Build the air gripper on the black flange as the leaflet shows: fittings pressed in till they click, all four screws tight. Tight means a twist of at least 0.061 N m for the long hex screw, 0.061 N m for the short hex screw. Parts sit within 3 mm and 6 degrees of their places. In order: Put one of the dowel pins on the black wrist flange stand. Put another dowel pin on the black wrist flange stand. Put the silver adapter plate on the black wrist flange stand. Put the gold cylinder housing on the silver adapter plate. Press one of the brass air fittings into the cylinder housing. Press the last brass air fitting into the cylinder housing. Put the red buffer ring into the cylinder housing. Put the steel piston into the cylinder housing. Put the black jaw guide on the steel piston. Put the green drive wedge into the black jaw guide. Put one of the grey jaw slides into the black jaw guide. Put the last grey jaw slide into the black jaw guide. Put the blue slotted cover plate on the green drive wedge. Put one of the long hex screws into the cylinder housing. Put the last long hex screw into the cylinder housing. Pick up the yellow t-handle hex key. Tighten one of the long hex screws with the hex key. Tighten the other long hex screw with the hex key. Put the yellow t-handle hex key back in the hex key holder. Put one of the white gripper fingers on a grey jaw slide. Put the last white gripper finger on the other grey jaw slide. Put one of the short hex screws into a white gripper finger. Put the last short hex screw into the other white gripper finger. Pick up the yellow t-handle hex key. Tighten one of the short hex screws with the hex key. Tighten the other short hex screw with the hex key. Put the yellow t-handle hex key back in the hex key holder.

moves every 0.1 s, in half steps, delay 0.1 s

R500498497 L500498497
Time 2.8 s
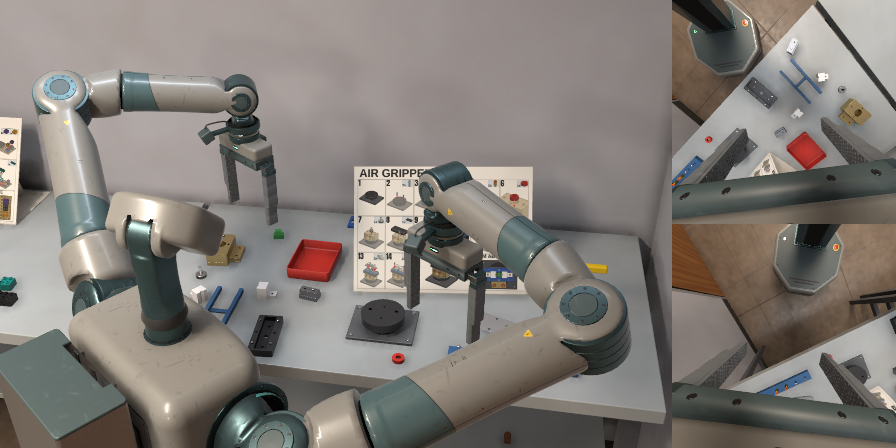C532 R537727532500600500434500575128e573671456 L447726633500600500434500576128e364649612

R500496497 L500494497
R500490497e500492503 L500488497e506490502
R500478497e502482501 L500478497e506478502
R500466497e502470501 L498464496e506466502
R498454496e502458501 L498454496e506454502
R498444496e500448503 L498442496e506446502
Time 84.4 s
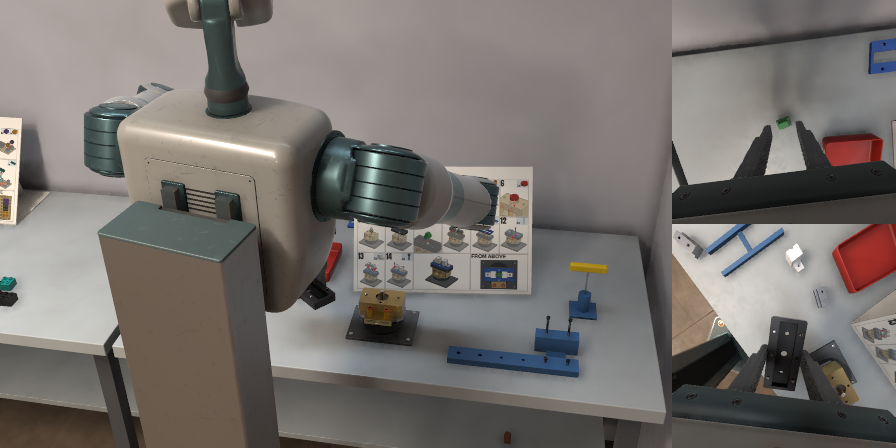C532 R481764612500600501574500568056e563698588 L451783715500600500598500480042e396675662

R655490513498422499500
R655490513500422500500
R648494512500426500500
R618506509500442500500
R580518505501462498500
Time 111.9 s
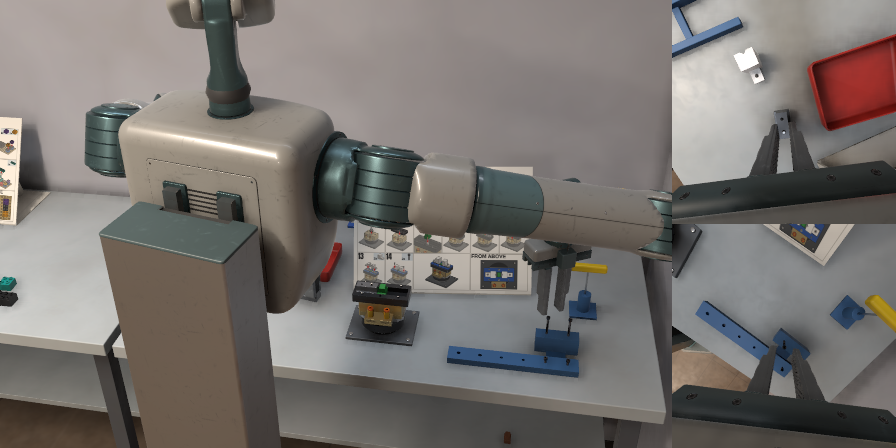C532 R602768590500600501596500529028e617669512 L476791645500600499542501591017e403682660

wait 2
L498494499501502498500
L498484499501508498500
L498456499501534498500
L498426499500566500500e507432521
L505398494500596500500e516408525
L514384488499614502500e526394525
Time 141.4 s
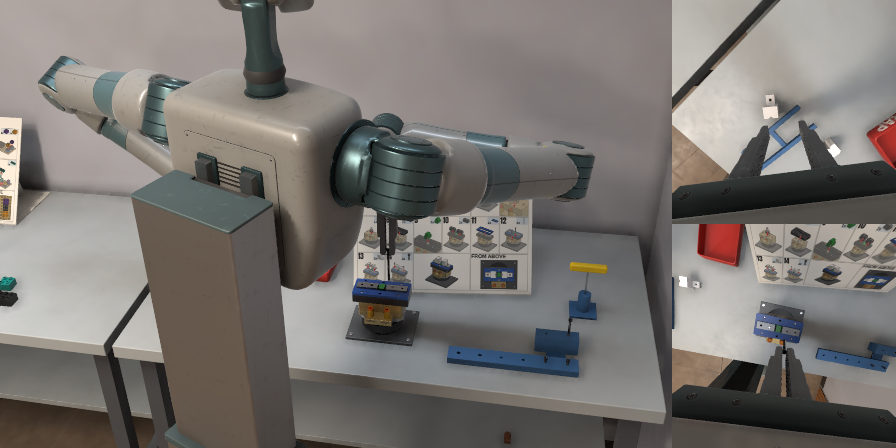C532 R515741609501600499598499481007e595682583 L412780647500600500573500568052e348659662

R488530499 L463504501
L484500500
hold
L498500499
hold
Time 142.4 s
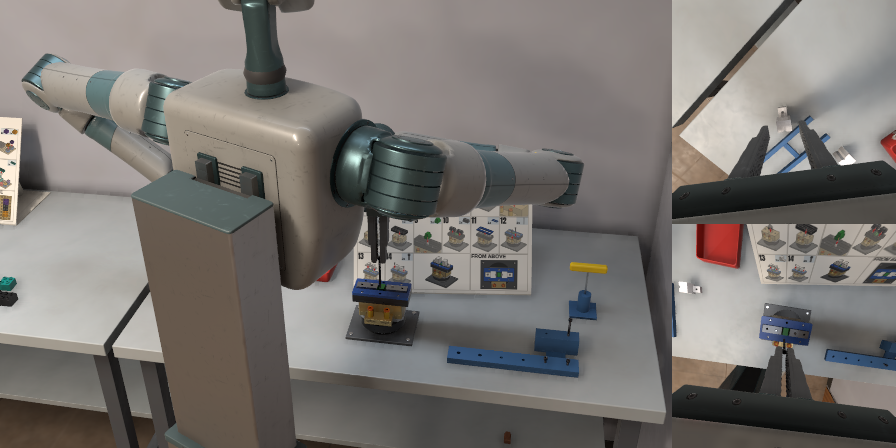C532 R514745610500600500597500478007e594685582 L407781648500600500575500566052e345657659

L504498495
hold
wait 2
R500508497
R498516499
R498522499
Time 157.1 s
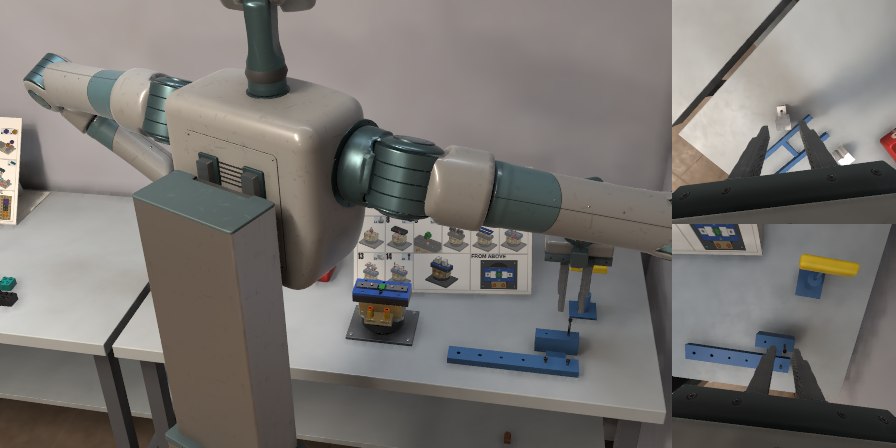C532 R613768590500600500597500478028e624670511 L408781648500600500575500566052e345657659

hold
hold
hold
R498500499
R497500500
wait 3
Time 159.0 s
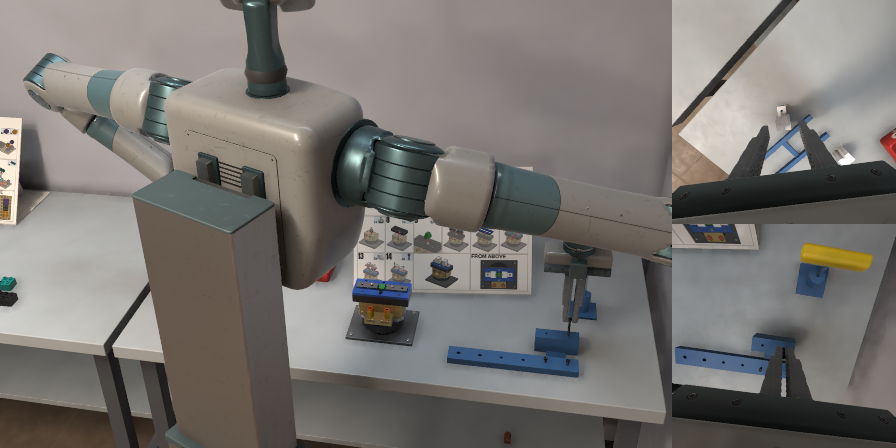C532 R612774590500600500597500478007e624673513 L408781648500600500575500566052e345657659

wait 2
R498488499
R498476499
R500460497
R500450497
R500444497
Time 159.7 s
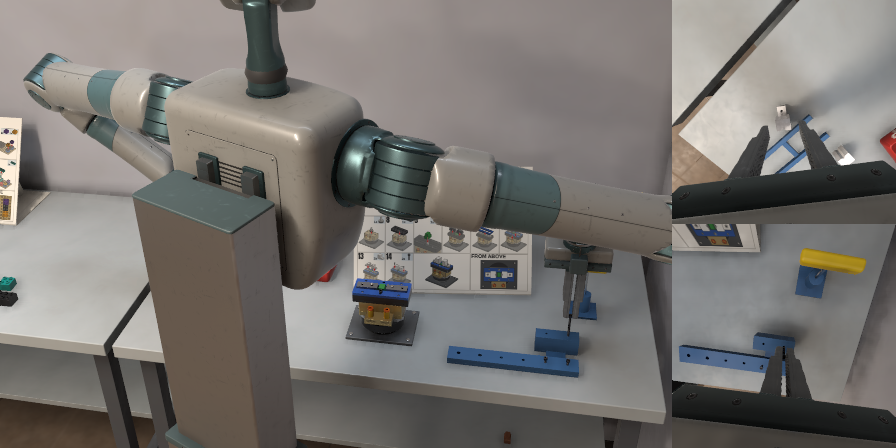C532 R612770590500600500597500478007e624671511 L408781648500600500575500566052e345657659

R494442501
R471438508
R441438517e505478522
R406442528e504486544
R382450537500500500500e500496564
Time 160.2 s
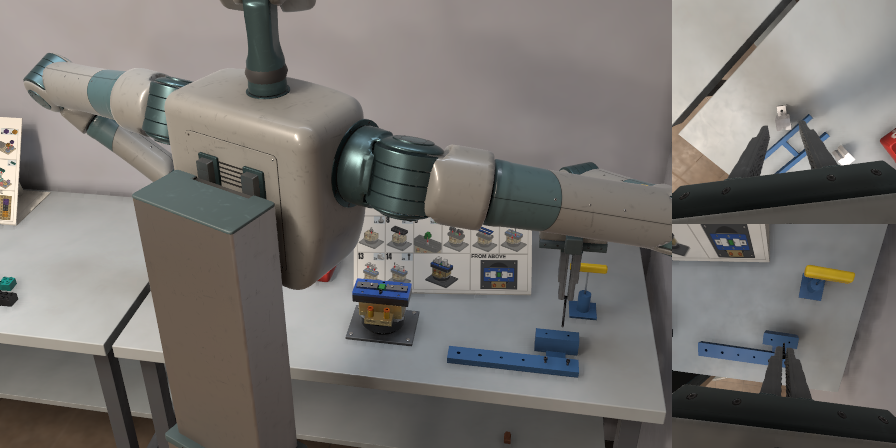C532 R605758592500600500597500478007e625667513 L408781648500600500575500566052e345657659

R365458541e497506582 L498500499
R358462544
R357464542
R357464542
R358464544
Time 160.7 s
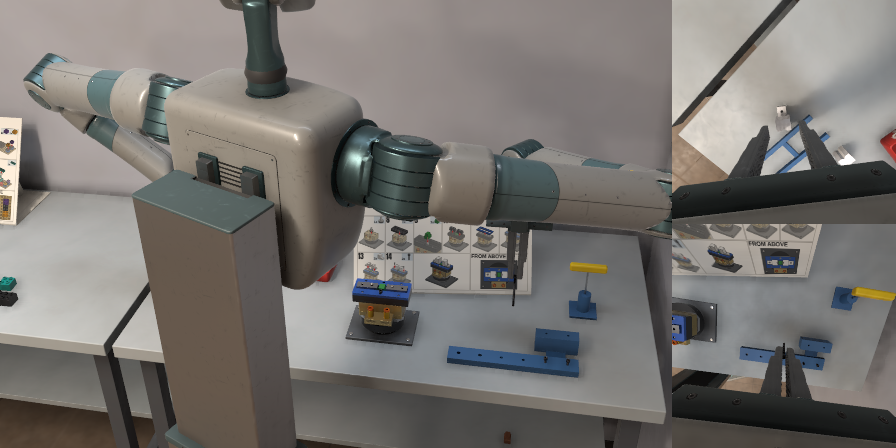C532 R578750601501600500597499478007e623669531 L408781648500600500575500566052e345657659

R358464544e468510628
R358464544
R357464542
R357464542
R357464542
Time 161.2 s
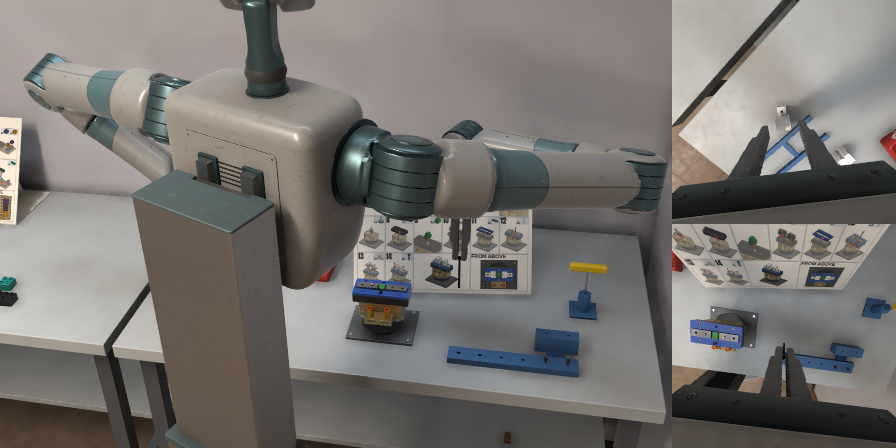C532 R550743611501600500597499478007e615671557 L408781648500600500575500566052e345657659

R357464542
R360466542
R364484540e409510622
R376506537e410518605
R409530525
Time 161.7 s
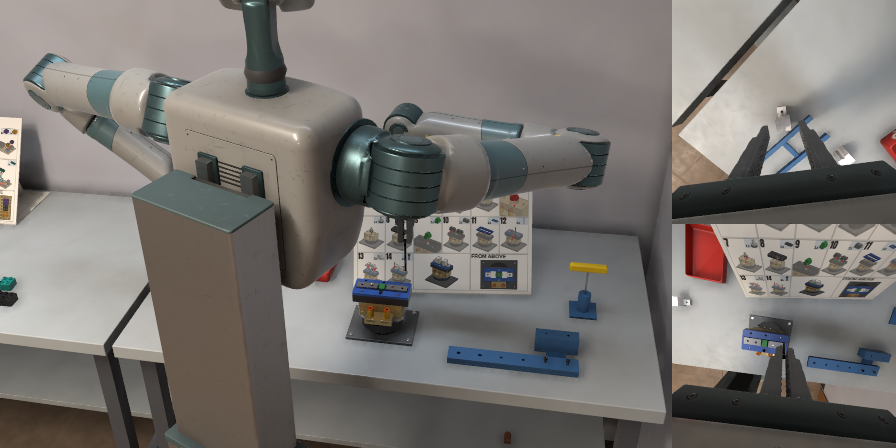C532 R523739620501600499597499478007e599674582 L407781648500600500575500566052e346657659

R446542513
R478536503
hold
hold
hold
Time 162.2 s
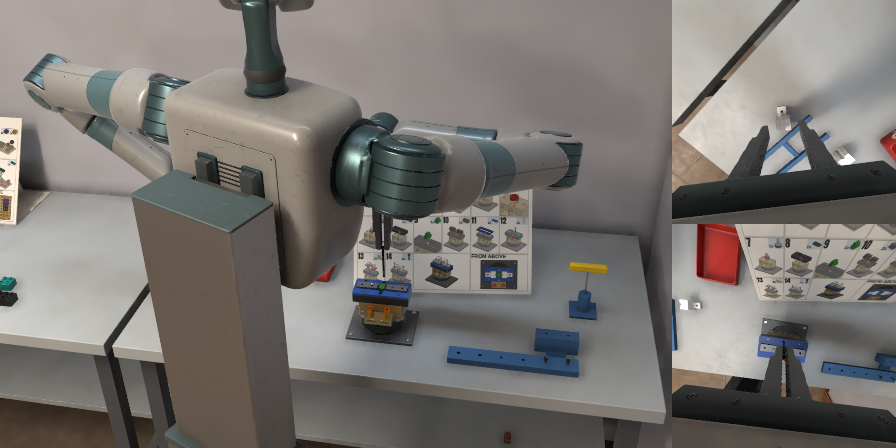C532 R516745622500600500597500478007e593678586 L408781648500600500575500566052e346657659

hold
hold
R500510497
R501520496
R501524496
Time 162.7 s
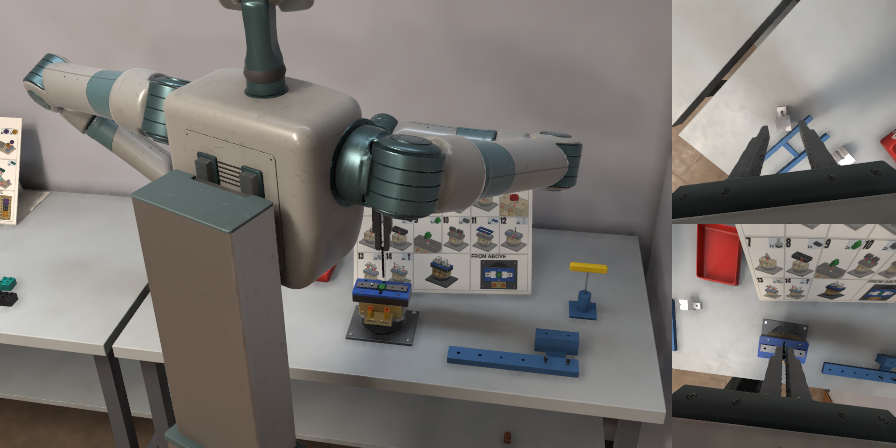C532 R516747622500600500597500478007e593679586 L407781648500600500575500566052e345657659

R500522497
hold
R501506498
hold
hold
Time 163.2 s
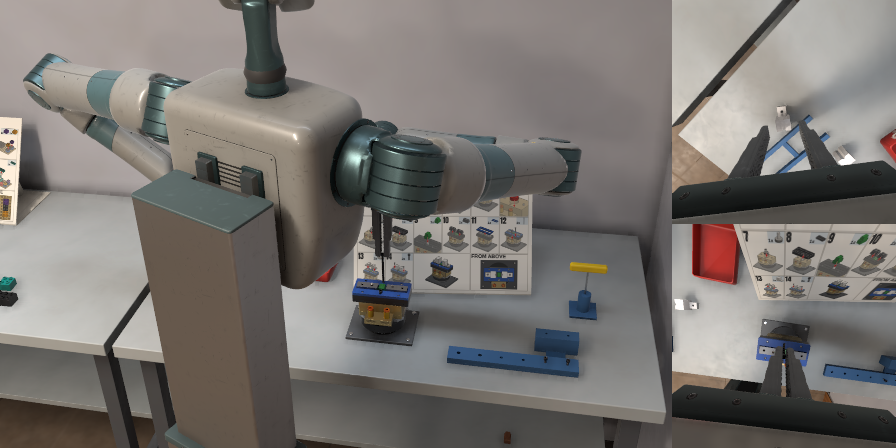C532 R516749622500600500597500478007e593681585 L407781648500600500575500566052e346657659

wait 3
R501498496
hold
hold
R502502497
R502504497
R501506498
R500506497
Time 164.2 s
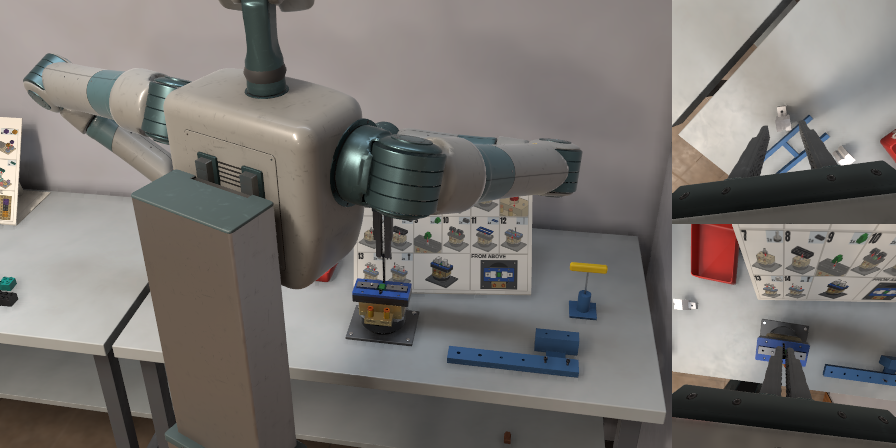C532 R517750622500600500597500478007e593681585 L407781648500600500575500566052e346657659

hold
hold
hold
R501500496
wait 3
R500506497
R500514497
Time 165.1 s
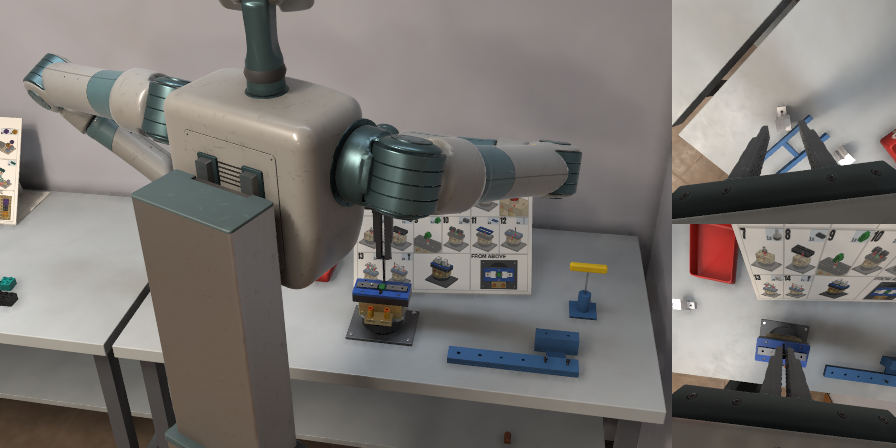C532 R517751622500600500597500478007e593682585 L407781648500600500575500566052e346657659

R500520497
R500520497
R501516498
R501512498
hold
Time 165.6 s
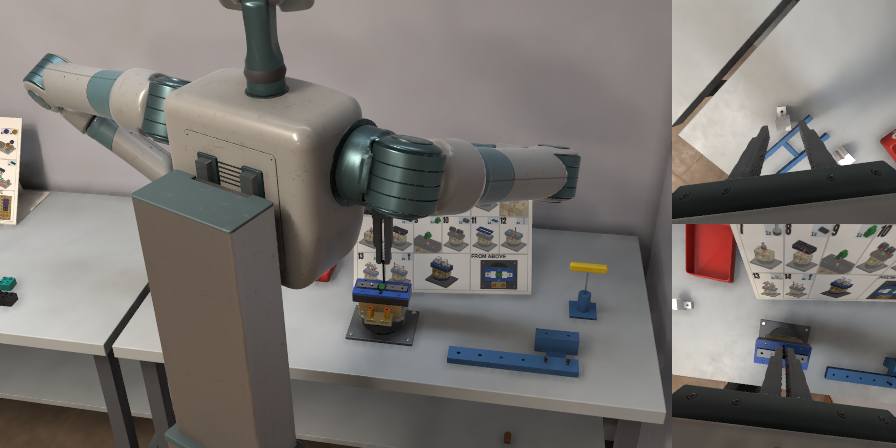C532 R516755622500600500598500478007e593684584 L407781648500600500575500566052e346657659

hold
hold
hold
R501514496
R501530496
R501542496
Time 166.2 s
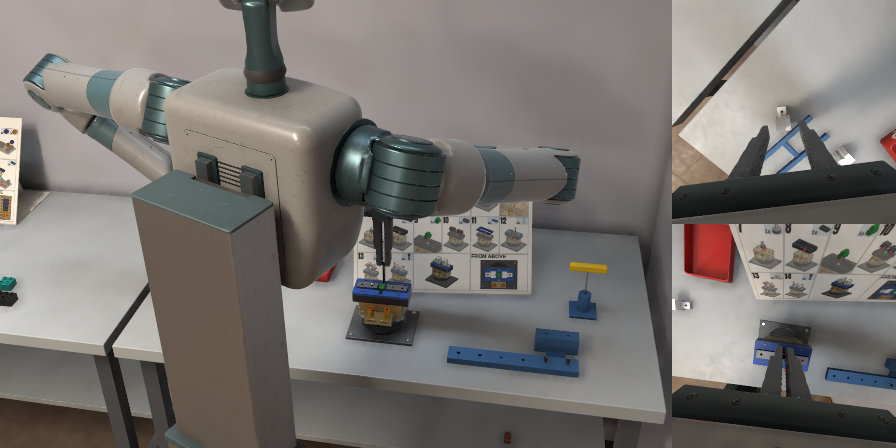C532 R516756622500600500597500478007e592685583 L407781648500600500575500566052e346657659

R501542498
R501534498
R500524497
R500514497
R500508497
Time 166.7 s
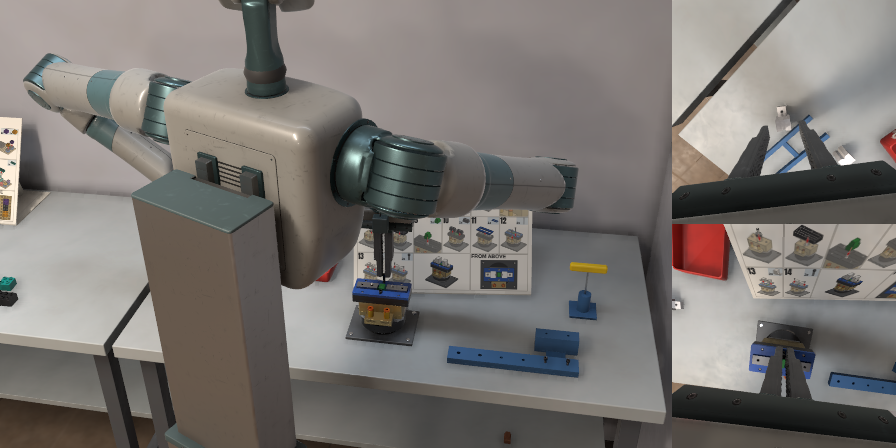C532 R517764622500600500597500478007e591689582 L408781648500600500575500566052e346657659

hold
hold
hold
hold
R500502497
R500506497
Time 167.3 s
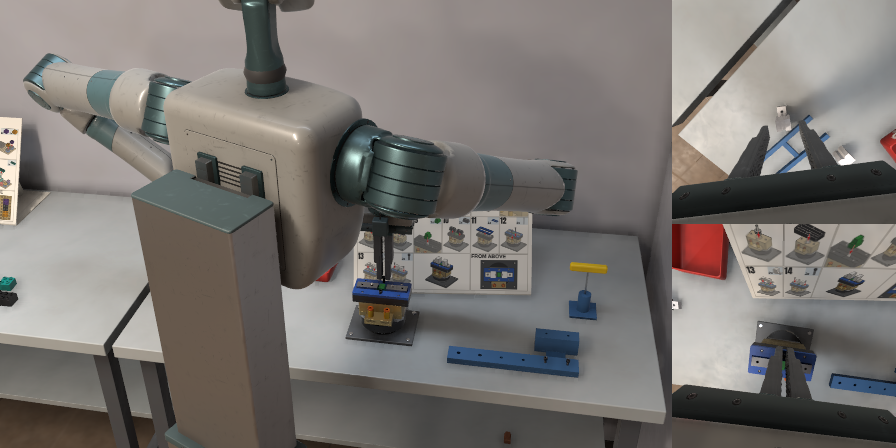C532 R517764622500600500597500478007e591690582 L407781648500600500575500566052e346657659

R500510497
R501510498
hold
hold
hold
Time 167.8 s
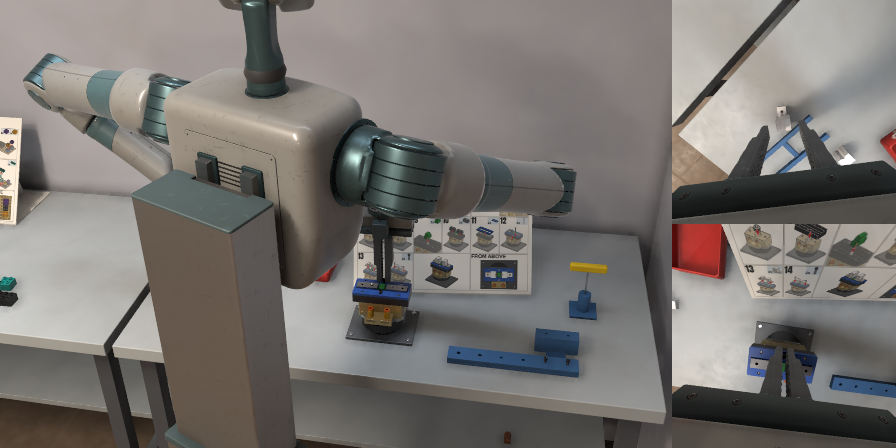C532 R517766622500600500597500478007e591691582 L407781648500600500575500566052e346657659

R500498497
hold
hold
R500498497500500500515
R500498497500500500513
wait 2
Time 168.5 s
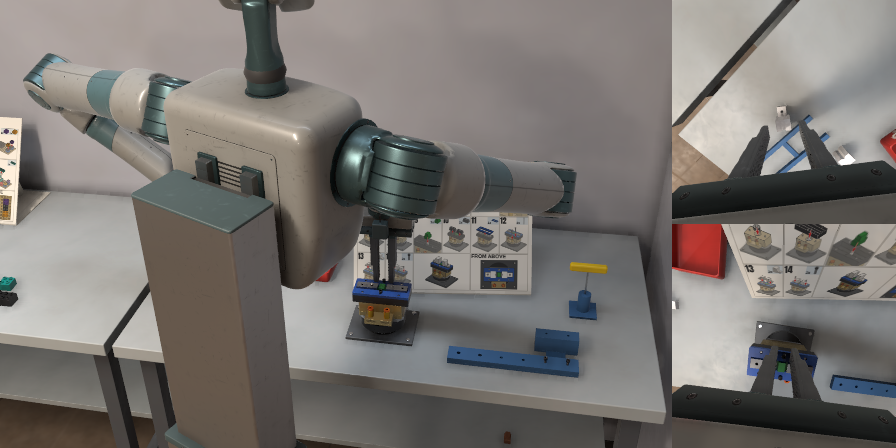C532 R517766622500600500597500478020e591691582 L407781648500600500575500566052e346657659

R501492496
R501482496
R518468496
R548458497e539460483
R585460498
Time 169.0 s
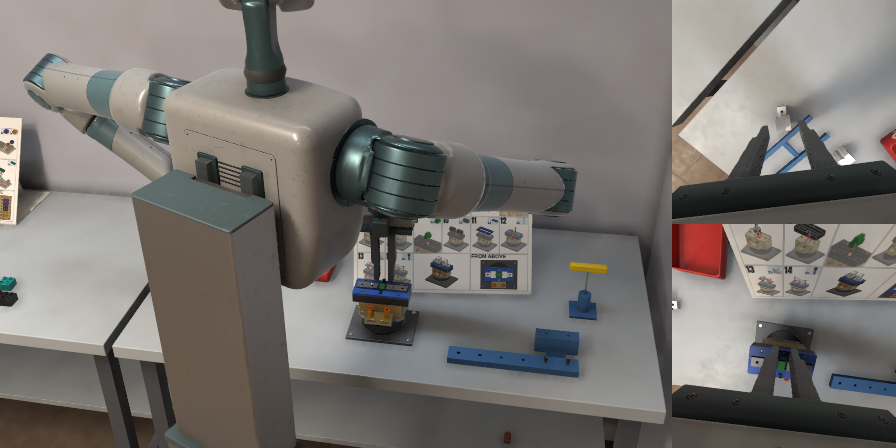C532 R518764622500600500597500478020e593688581 L407781648500600500575500566052e346657659

R615470496
R633482496500500500540
R642488495502502501540
R645490497500502500540
R646490498500502500540
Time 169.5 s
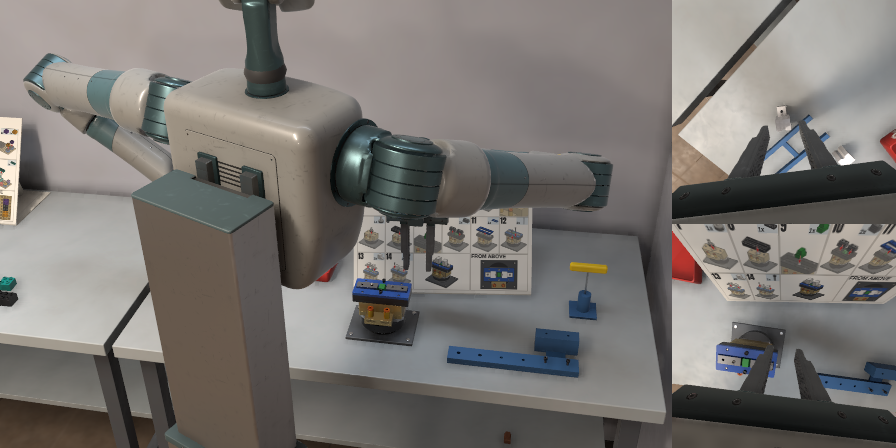C532 R544759622500600500597500477062e608680566 L408781648500600500575500566052e346657659

R646492498500500500538e554460422
R646492496e548462423
R646492496e541464428
R646492496e535468433
R648492497e530470440
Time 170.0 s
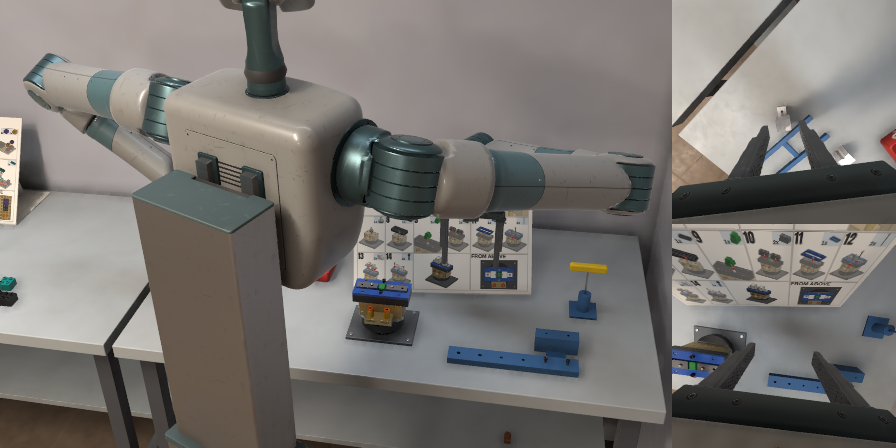C532 R569758622500600500597500477100e617672551 L407781648500600500575500566052e345657659

R646490498
R646492498
R646492496
R646492496
R648490497
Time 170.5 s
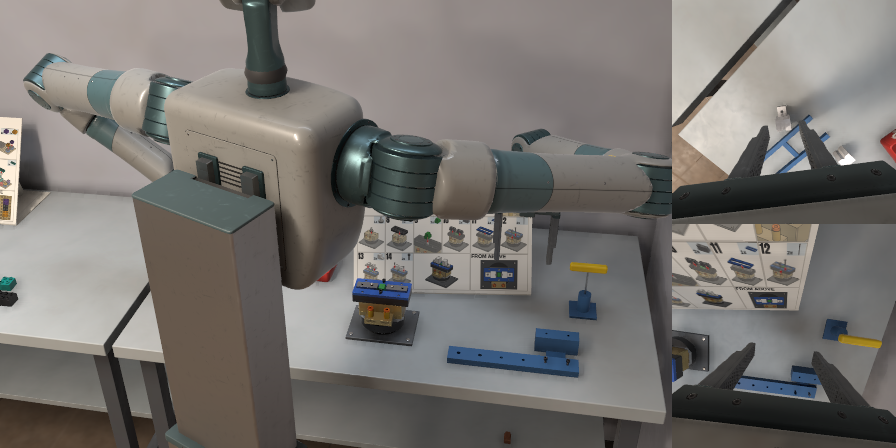C532 R598756622499600500597501477100e621668541 L408781648500600500575500566052e345657659

R646492496501502498500
R645492497
R622500497
R589514497
R551520497
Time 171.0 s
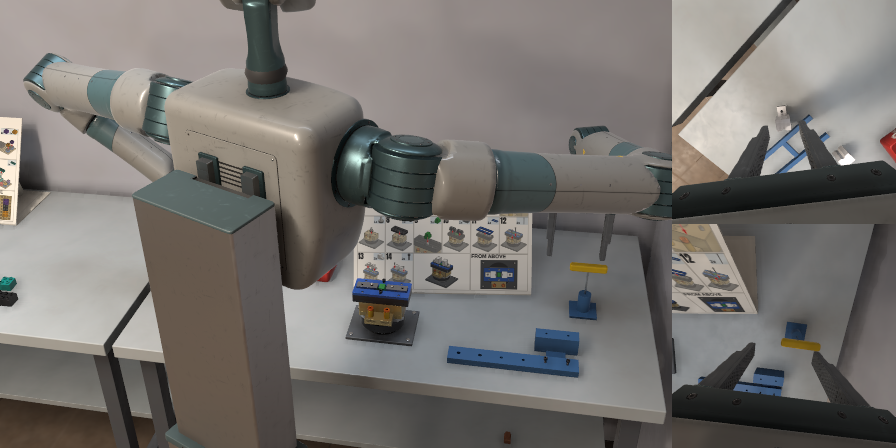C532 R626755622499600500597501477100e622667539 L408781648500600500575500566052e345657659

R524518496
R510508497
hold
hold
hold
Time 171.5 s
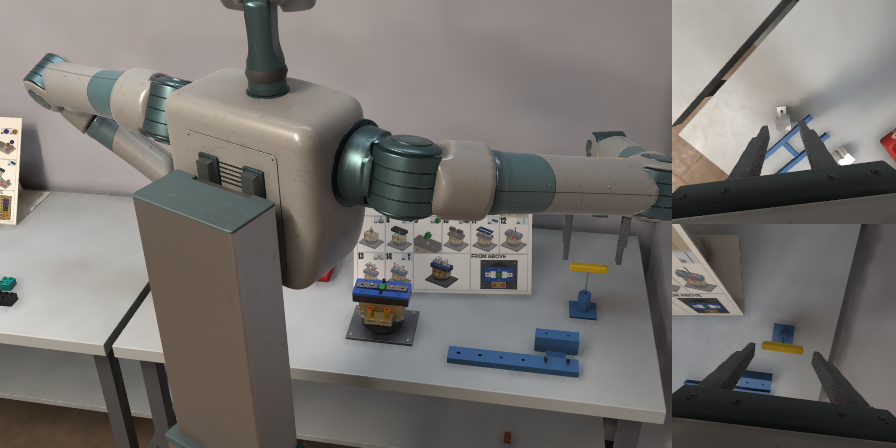C532 R630758621500600500597500476100e622668539 L408781648500600500575500566052e345657659

hold
hold
R498498499
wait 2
R497508500
R494520501
R493544502
R496564502
R497580500
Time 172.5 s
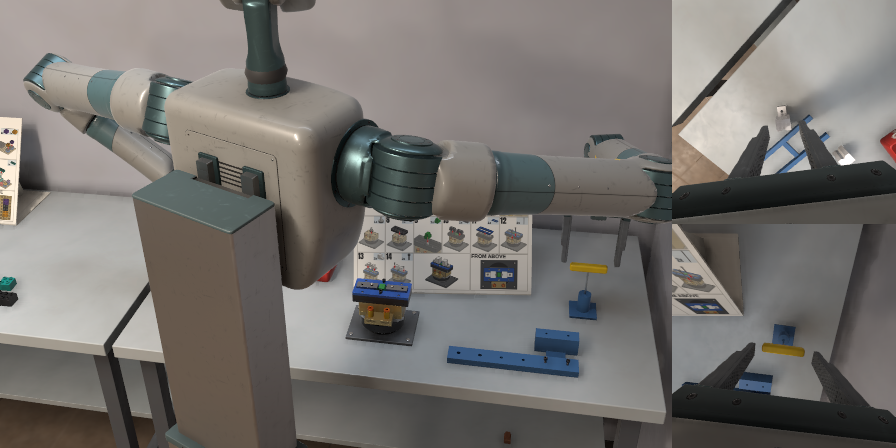C532 R630762622500600500597500476100e621671541 L408781648500600500575500566052e345657659

R498586499500500500500
R500588497e481540528
R500584497e479540527
R500568497
R500550497
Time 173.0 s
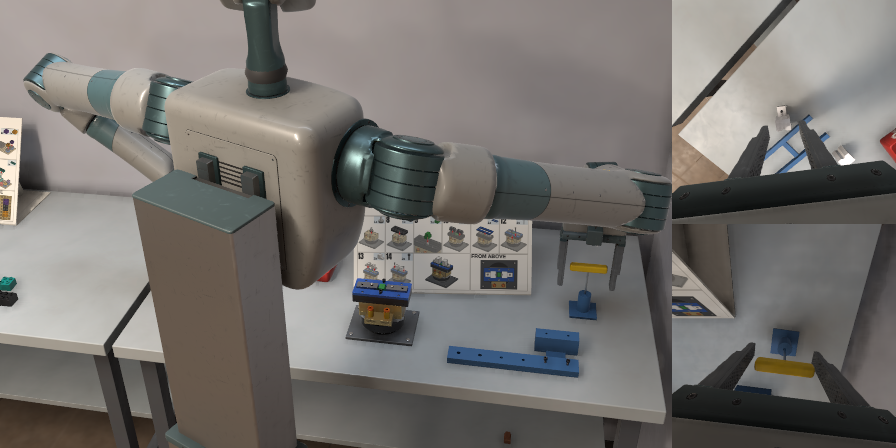C532 R630779622499600500597501476100e617679545 L408781648500600500575500566052e345657659

R500530497
hold
hold
R500500497500500500460
R500498497500500500460
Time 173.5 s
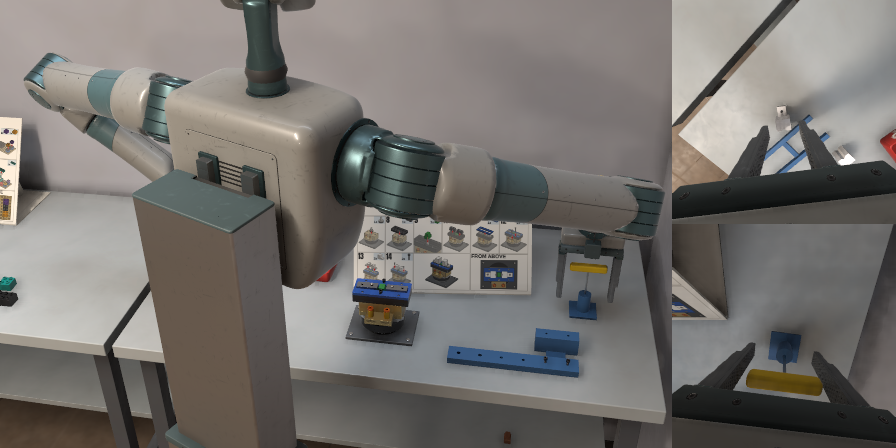C532 R629785622500600500597500476097e616681546 L408781648500600500575500566052e346657659

R498498499500500500460
R498498499500500500490
R498498499500500500490
R500498497500500500490
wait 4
R498484499
R498468499501500498500
